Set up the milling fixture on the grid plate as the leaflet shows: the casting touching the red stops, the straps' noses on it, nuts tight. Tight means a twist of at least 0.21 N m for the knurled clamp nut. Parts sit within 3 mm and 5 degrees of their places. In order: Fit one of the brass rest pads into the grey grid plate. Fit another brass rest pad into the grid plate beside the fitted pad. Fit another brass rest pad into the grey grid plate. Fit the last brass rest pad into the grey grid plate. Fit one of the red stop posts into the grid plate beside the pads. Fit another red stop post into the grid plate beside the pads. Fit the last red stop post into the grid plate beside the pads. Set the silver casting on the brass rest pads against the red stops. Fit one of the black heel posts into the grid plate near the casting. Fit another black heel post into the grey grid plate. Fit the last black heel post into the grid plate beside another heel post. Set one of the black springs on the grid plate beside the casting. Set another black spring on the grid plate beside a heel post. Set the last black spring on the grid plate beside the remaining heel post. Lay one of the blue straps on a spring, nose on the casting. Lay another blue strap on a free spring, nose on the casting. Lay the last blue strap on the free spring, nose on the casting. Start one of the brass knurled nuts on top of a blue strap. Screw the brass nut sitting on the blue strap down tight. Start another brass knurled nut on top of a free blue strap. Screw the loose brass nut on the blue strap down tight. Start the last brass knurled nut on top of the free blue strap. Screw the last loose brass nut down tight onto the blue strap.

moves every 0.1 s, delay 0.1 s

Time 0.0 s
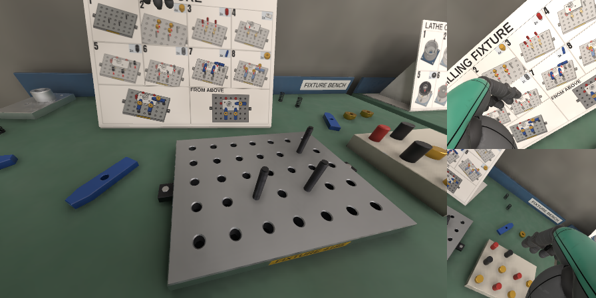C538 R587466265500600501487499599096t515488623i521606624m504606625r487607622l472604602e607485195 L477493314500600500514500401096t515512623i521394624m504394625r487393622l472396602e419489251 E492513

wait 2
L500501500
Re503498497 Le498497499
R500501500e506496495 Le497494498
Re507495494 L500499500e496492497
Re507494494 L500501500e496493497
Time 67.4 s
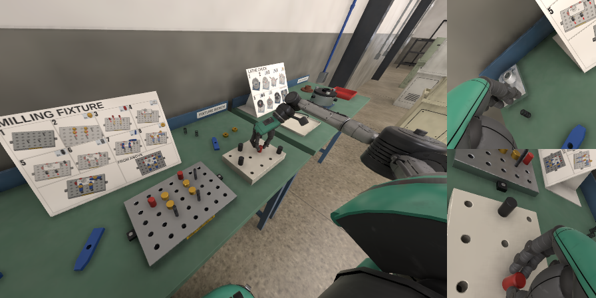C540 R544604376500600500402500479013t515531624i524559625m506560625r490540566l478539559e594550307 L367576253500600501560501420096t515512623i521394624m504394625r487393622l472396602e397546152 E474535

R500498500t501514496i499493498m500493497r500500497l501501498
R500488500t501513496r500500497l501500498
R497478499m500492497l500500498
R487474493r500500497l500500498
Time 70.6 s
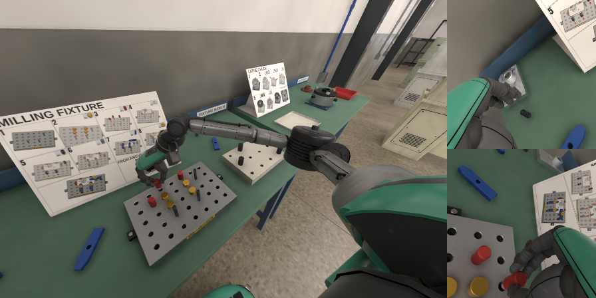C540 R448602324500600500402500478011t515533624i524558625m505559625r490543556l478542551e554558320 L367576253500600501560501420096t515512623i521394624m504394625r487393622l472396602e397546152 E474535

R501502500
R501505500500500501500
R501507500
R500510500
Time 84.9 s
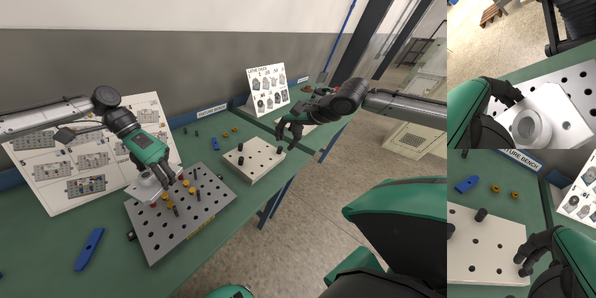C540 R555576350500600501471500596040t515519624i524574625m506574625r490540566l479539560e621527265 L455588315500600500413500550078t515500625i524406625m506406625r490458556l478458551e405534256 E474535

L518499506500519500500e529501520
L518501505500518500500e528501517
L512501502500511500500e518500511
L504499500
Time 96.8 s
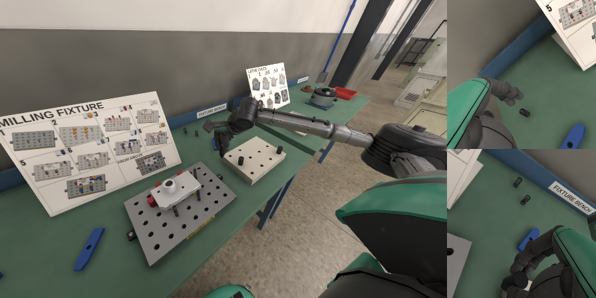C540 R499593356500600500454500589014t515531624i523558625m506560624r490541557l479541552e592549309 L367578253500600500560500420095t515508624i523398625m506398626r490460566l478460559e397542151 E474535

R468508470e476507513
R479514480t501518494r500502499l500501499
R490519490
R497514497
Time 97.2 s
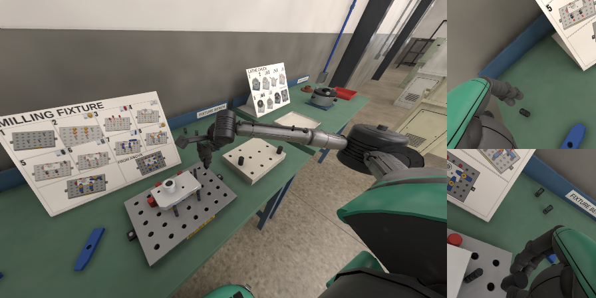C540 R486598344500600500454500589014t515531624i523558625m506560625r490543556l478542551e583554314 L367578253500600500560500420095t515508624i523398625m506398626r490460566l478460559e397542151 E474535

hold
hold
hold
R499501499
R498503499501500500500
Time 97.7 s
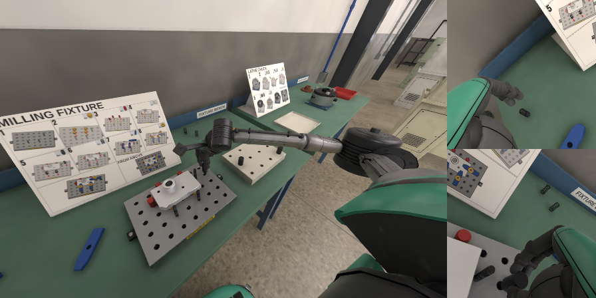C540 R485601343500600500454500589014t515531624i523558625m506560625r490543555l478542550e582554314 L367578253500600500560501420095t515508624i523398625m506398626r490460566l478460559e397542151 E474535

R498502500
hold
R500503500
R500507500
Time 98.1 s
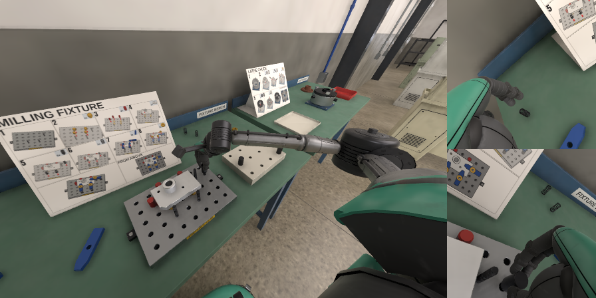C540 R484602343500600501454499589014t515531624i523558625m506560625r490543555l478542550e582555314 L367578253500600500560501420095t515508624i523398625m506398626r490460566l478460559e397542151 E474535

R500510500
R501510500
R501507500
hold
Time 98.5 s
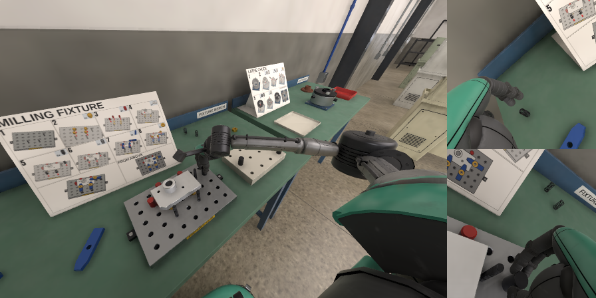C540 R485606343500600501454499589014t515531624i523558625m506560625r490543555l478542550e582556313 L367578253500600500560501420095t515508624i523398625m506398626r490460566l478460559e397542151 E474535

Ri499490496m499492496
hold
Rt501514496i499493497m500494497
Rt500505499i499498500m501498500
Rt500499500i499501500m501500500
Rt500498500i499502500m500501500
R500501500t500498500i499502500m500502500
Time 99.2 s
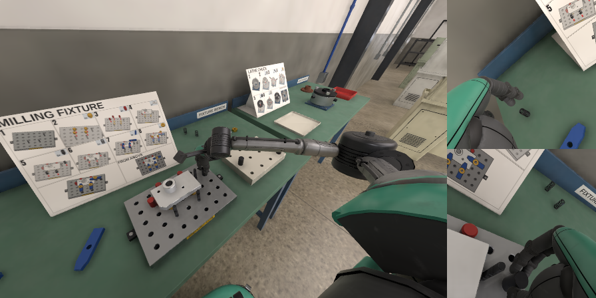C540 R485606343500600501454499589015t514530624i524559625m506561625r490543555l478542550e582557313 L367578253500600500560501420095t515508624i523398625m506398626r490460566l478460559e397542151 E474535

Rt500498500i500503500m500502500
Rt500495500i500507500m500506500r500499501l500499501
Rt500490500i500514500m500511500r500499502l501497503
Rt501492500i500512500r500498506l500498504
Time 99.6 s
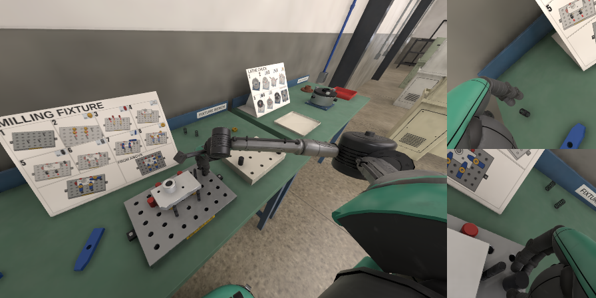C540 R485607343500600501454499589022t514527624i523562625m506564625r490543556l478542551e582557313 L367578253500600500560501420095t515508624i523398625m506398626r490460566l478460559e397542151 E474535

Rt501496500r500499504l501498506
Rr500498507
Rr500499505l501500504
R500498500r500499505l500500502
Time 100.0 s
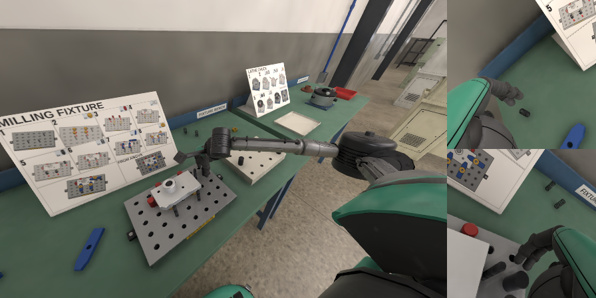C540 R485607343500600501454499589040t515519624i523574625m506574625r490541561l479539557e582557313 L367578253500600500560501420095t515508624i523398625m506398626r490460566l478460559e397542151 E474535

R500489500r500500502l500500502
R502479500500499500500
R510475503500494500500
R518477506500489500500
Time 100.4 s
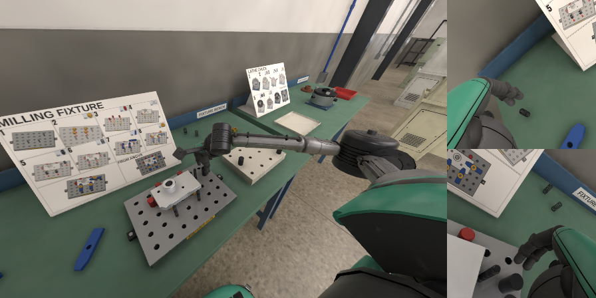C540 R485601343500600501452499588040t515520624i523574625m506574625r490540566l478539559e584554313 L367578253500600500560500420095t515508624i523398625m506398626r490460566l478460559e397542151 E474535

R524483508500485500500
R527490509499483500500
R528494510499483500500
R528495510499483500500
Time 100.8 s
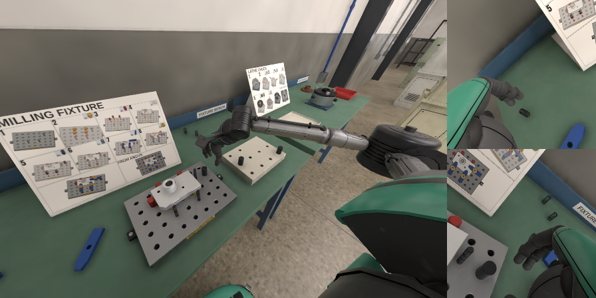C540 R496594347500600501434500575040t515520624i523574625m506574625r490540566l479539559e596547306 L367578253500600500560501420095t515508624i523398625m506398626r490460566l478460559e397542151 E474535

R528495510500483500500
R528494509500483500500
R528494509499483500500
R527495510499482500500
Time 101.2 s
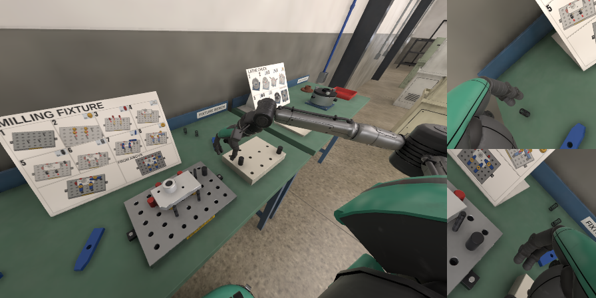C540 R506592351500600501419500558040t515520624i523574625m506574625r490540566l479539559e603544301 L367578253500600500560501420095t515508624i523398625m506398626r490460566l478460559e397542151 E474535

R527498510500482500500
R526501509500484500500
R518510506500489500500
R509519503500494500500
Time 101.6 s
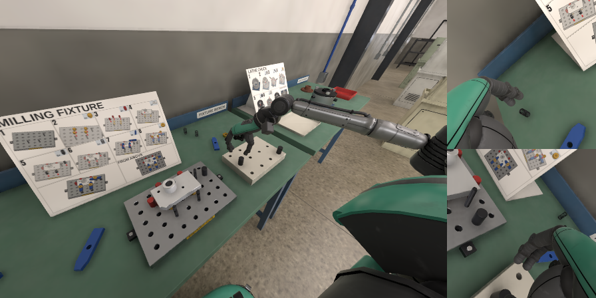C540 R518591355500600500407500536040t515520624i523574625m506574625r490540566l479539559e607541296 L367578253500600500560501420095t515508624i523398625m506398626r490460566l478460559e397542151 E474535

R504515501
hold
hold
hold
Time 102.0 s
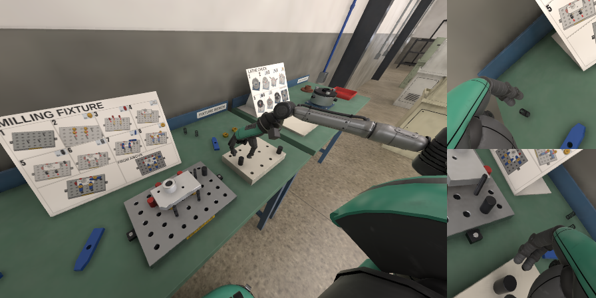C540 R521597356500600500405500531040t515520624i523574625m506574625r490540566l479539559e607542296 L367578253500600500560501420095t515508624i523398625m506398626r490460566l478460559e397542151 E474535

hold
R500503500t500502500i500498500m500498500
R500506500499500500500t500504500i500495500m500496500
R500510500t500504500
R500513500t500504500i500496500m500496500
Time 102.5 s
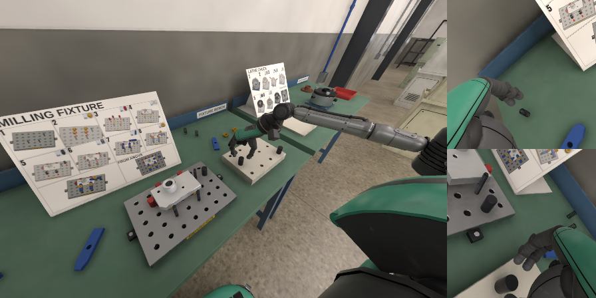C540 R521598356500600500405500531036t515521624i523573625m506572625r490540566l479539559e607542296 L367578253500600500560501420095t515508624i523398625m506398626r490460566l478460559e397542151 E474535

R500512500t500503500i500496500m500496500
R500508500t499500500i501500500m500500501
Rt500504499i500498499m500498499
Rt500501500i500499500m500499500
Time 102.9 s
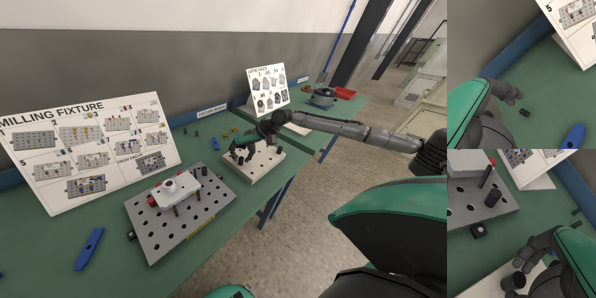C540 R521603356500600500405501531028t515525624i523568625m506568625r490540566l479539559e606543296 L367578253500600500560501420095t515508624i523398625m506398626r490460566l478460559e397542151 E474535

R500500500t500504500i500498500m500497500
Rt501510498i499495499m500495499r500500498l500501498
Rt500500501i500499500m500499500r500500501l501500500
Rt500497501i500497501m500496501r500500501
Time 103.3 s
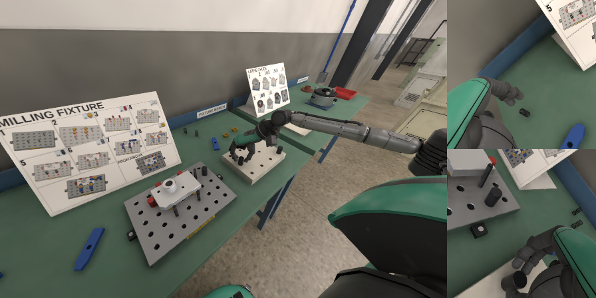C540 R521603356500600500405501531019t516531623i523565624m506564624r490540565l478539558e606543297 L367578253500600500560501420095t515508624i523398625m506398626r490460566l478460559e397542151 E474535

Rm500497501r500500501
Ri500496500m500496500l500500501
Ri500494500m500494500
Ri500494500
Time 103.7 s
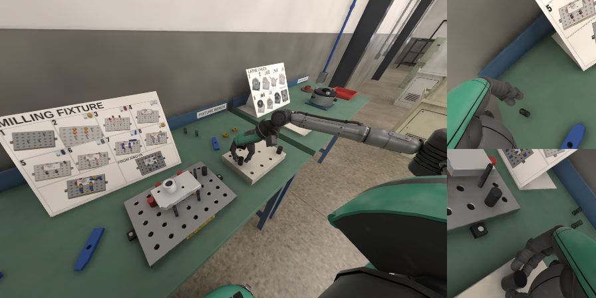C540 R521603356500600500405500531021t515526625i523562626m506562625r490540566l479539560e606543296 L367578253500600500560501420095t515508624i523398625m506398626r490460566l478460559e397542151 E474535

Ri500495500m500497500
Ri500495500m500501500
Rt501511498i499496499m500495498r500500499l500500499
Rt501519495i499493497m499492496r500500497l500500497
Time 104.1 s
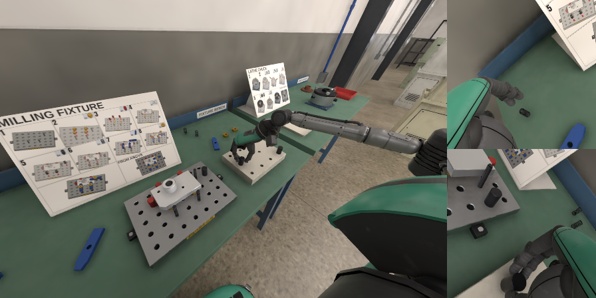C540 R521603356500600500405500531018t515525625i524558626m506559626r490540566l479539560e606543297 L367578253500600500560501420095t515508624i523398625m506398626r490460566l478460559e397542151 E474535

R500498499t501515496i499495497m500493497l501500497
R500488499500499501500t501515496i499493497m499493497r500500497
R498476498500498501500t501515496i498492497m500492497r500500497l501501497
R491473488500494500500
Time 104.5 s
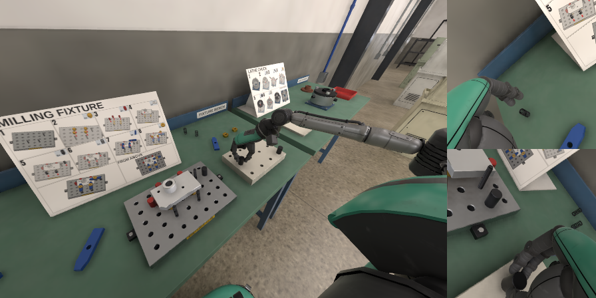C540 R520601356500600500405500530014t515529624i524558625m506558625r490540563l479539557e607543296 L367578253500600500560500420095t515508624i523398625m506398626r490460566l478460559e397542151 E474535

R482475476500489500500t501516495m500491496r500500497
R475483468500484500500t501518494i498491496r500500497l500500498
R472491464500482500500t501520494i498490496m499490495l500500498e494500508
R471495462500481500500t501521493i498489496m499489494r500501497l500500498
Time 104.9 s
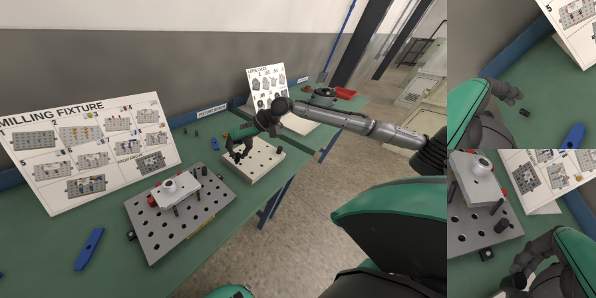C540 R514591347500600500401500515014t515529624i524557625m506558626r490540560l479540554e606542297 L367578253500600500560501420095t515508624i523398625m506398626r490460566l478460559e397542151 E474535

R472494462500481500500l500501498
R472495461499481500500
R471495461499481500500
R471494462500481500500r499501499l500501499
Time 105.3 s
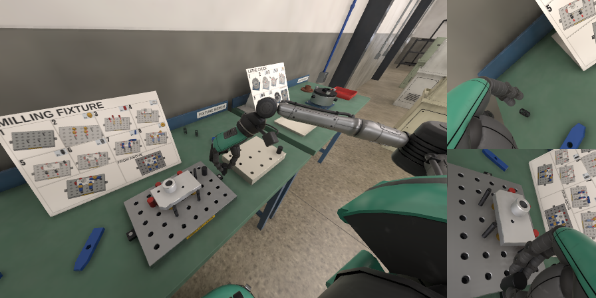C540 R500589328500600500401500483013t515529624i524557625m506558625r491541557l479541552e599545304 L367577253500600500560501420095t515508624i523398625m506398626r490460566l478460559e397542151 E474535

R471494462500481500500
R471495462499481500500
R471495462499481501500r500502499
R471497462500481501500
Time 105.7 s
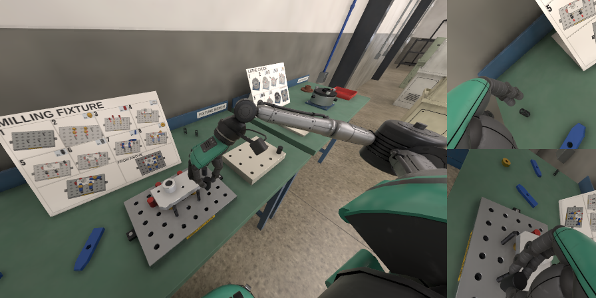C540 R487587311501600500410500456013t515529624i524557625m506558625r490542556l478542551e588549312 L367577253500600500560501420095t515508624i523398625m506398626r490460566l478460559e397542151 E474535

R473502463500482500500e466507517
R478515469500486500500
R484527478499490500500
R491531488499494500500
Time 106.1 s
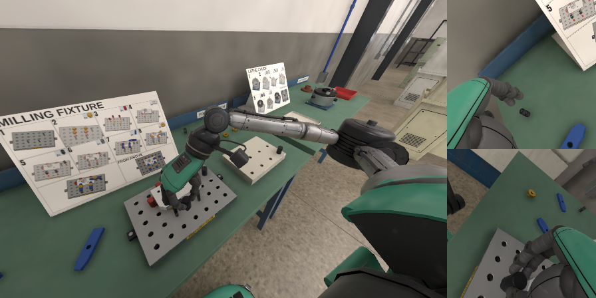C540 R478589298500600501422501437013t515529624i524557625m506558625r490543556l478542551e577552317 L367578253500600500560501420095t515508624i523398625m506398626r490460566l478460559e397542151 E474535

R497527495
R500516498
R500505499500500501500
hold
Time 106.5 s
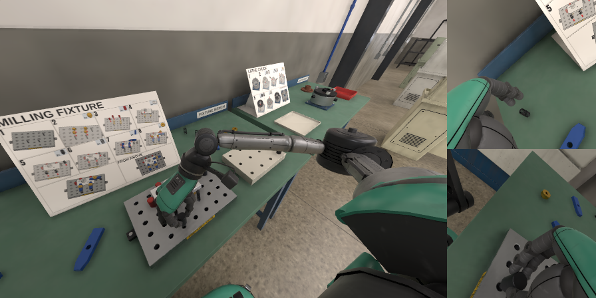C540 R475601294501600500426500433013t515529624i524557625m506558625r490543556l478542551e574557316 L367578253500600500560500420095t515508624i523398625m506398626r490460566l478460559e397542151 E474535

hold
R500501500501500500500
R501503499
R501506498501500501500
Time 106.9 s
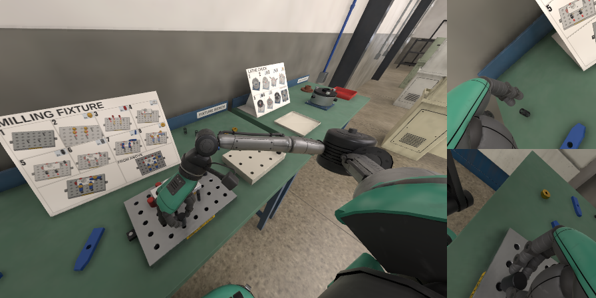C540 R475601294500600501426501433013t515529624i524557625m506558625r490543556l478542551e574557316 L367578253500600500560501420095t515508624i523398625m506398626r490460566l478460559e397542151 E474535

R500508499
R500510500
R500510500
R500507500
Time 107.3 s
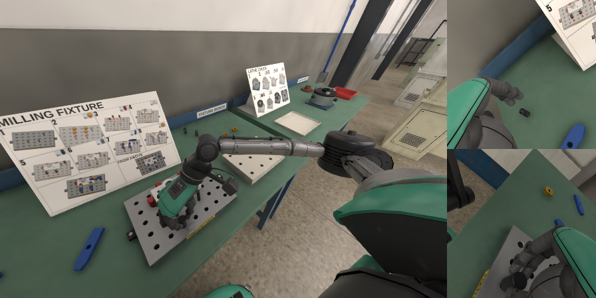C540 R475605294499600501426500433013t515529624i524557625m506558625r490543556l478542551e574558316 L367578253500600500560501420095t515508624i523398625m506398626r490460566l478460559e397542151 E474535

hold
hold
Rt500516496i498492497m500492497
Rt500505499i499497499m500497499
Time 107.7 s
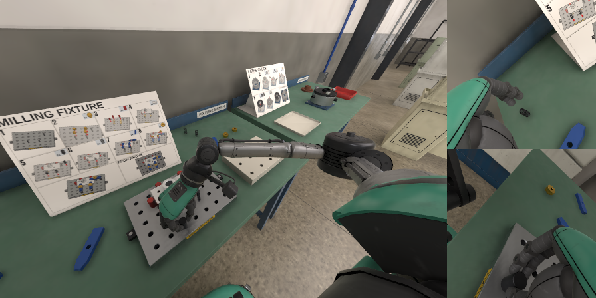C540 R475606294499600501426500433013t515529624i524557625m506558625r490543556l478542551e574559316 L367578253500600500560501420095t515508624i523398625m506398626r490460566l478460559e397542151 E474535

Rt500499500i500501500m500501500
Rt500499500i500501500
Rt500499500i500502500m500502500
Rt500498500i500502500m500502500
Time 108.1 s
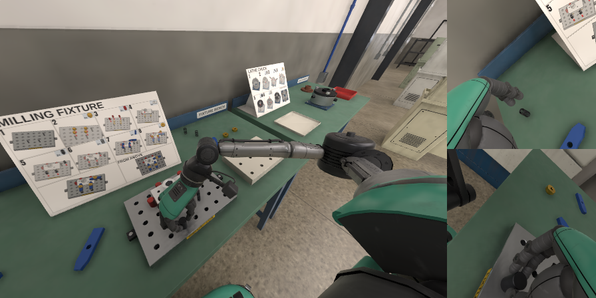C540 R475606294499600501426500433017t515527624i524559626m506559626r490543556l478542551e574559316 L367578253500600500560501420095t515508624i523398625m506398626r490460566l478460559e397542151 E474535

Rt500495500i500507500m500507500r500499501l500499501
Rt500490500i500515499m500514499r500499502
Rt500492500i500514500r500498506l501498505
Rt500496500i500509500r500499504l500499504
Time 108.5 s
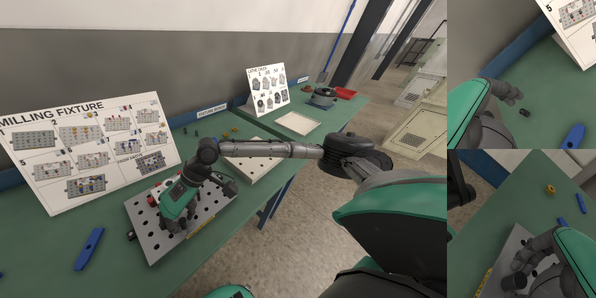C540 R475606294499600501426500433029t515523624i524566625m506566626r490542557l478541551e574559316 L367578253500600500560501420095t515508624i523398625m506398626r490460566l478460559e397542151 E474535

Rr500497504l501498504
Rt500501500r500499505l500499505
R500498500
R501489500
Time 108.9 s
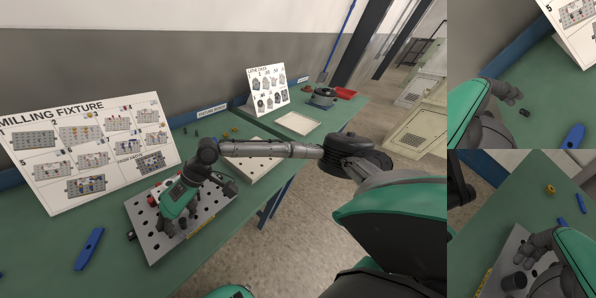C540 R475606294499600501426500433041t515519624i524575625m506575625r490539562l479539557e574559316 L367578253500600500560501420095t515508624i523398625m506398626r490460566l478460559e397542151 E474535

R503479502r500500502
R511476510500501499500r500500501
R522478520500502499500e521484495
R531486527499502500500e531485489
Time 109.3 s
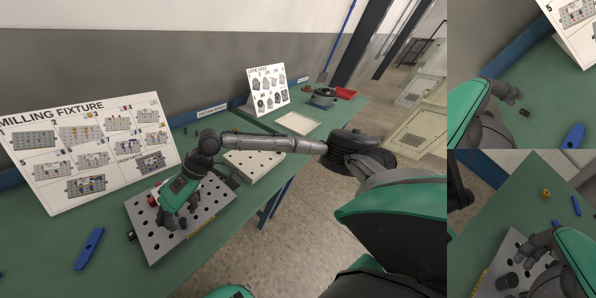C540 R479598297500600502425501434041t515519624i524575625m506575625r490540566l478539560e579554315 L367578253500600500560501420095t515508624i523398625m506398626r490460566l478460559e397542151 E474535

R536493532499503500500e533487485
R539497534500503500500e530487484
R539497535500503499500
R538497535499503499500
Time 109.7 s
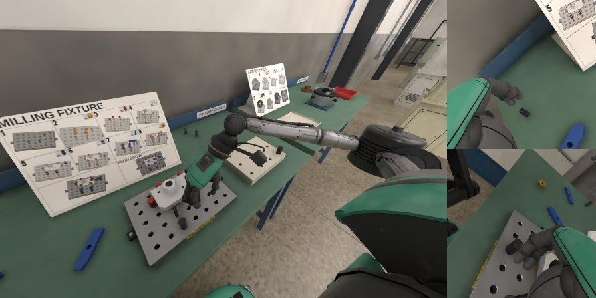C540 R492595309499600501423500436041t515519624i524575625m506575625r490540566l478539560e590550310 L367578253500600500560501420095t515508624i523398625m506398626r490460566l478460559e397542151 E474535

R538497535500503500500
R539498534500503500500
R539497534500503499500
R539497534500504499500
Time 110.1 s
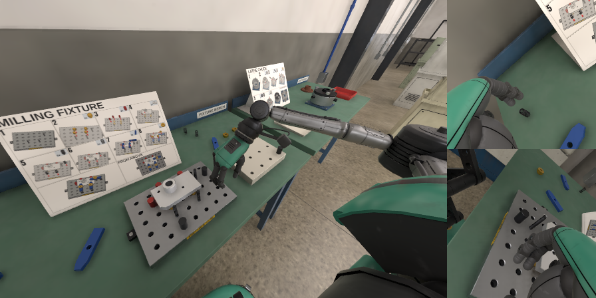C540 R511594326499600501420500440041t515519624i524575625m506575625r490540566l478539560e601545302 L367578253500600501560501420095t515508624i523398625m506398626r490460566l478460559e397542151 E474535

R538497535500504499500
R538497535500503499500
R538497535500503499500
R538497534500503500500
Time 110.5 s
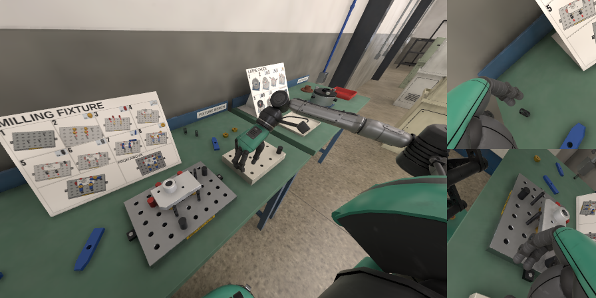C540 R528592342500600500417500445041t515519624i524575625m506575625r490540566l478539560e604543299 L367578253500600501560501420095t515508624i523398625m506398626r490460566l478460559e397542151 E474535

R539497534500503500500
R539497534500503499500
R538497535500503499500
R538497535500503499500e490499510
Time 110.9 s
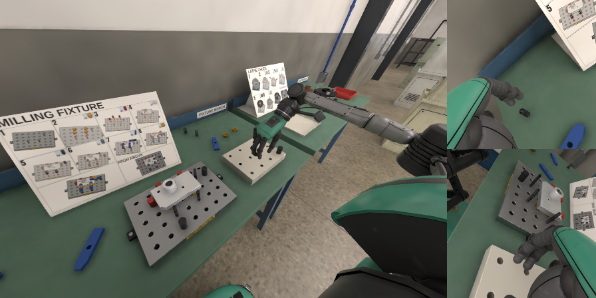C540 R545591357499600500414499449041t515519624i524575625m506575625r490540566l478539560e602544301 L367578253500600501560501420095t515508624i523398625m506398626r490460566l478460559e397542151 E474535

R538497535501503499500
R537499534501503499500
R534504531500503499500
R523513521
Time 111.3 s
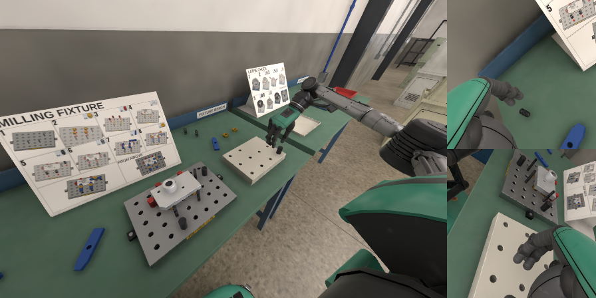C540 R561591372499600500412499453041t515519624i524575625m506575625r490540566l478539560e595545307 L367578253500600501560501420095t515508624i523398625m506398626r490460566l478460559e397542151 E474535

R511519511
R504514504
R501505501
hold
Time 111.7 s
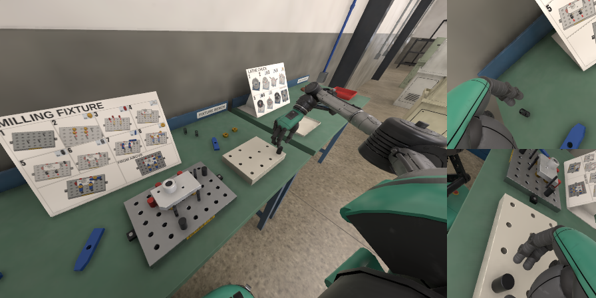C540 R566596376500600499411499454041t515519624i524575625m506575625r490540566l478539560e592546309 L367578253500600500560500420095t515508624i523398625m506398626r490460566l478460559e397542151 E474535

hold
R499503499500501499500t500503500i499497500m500498500
R499506498t500505500i499494500m500496500
R499510498501501500500t500505500
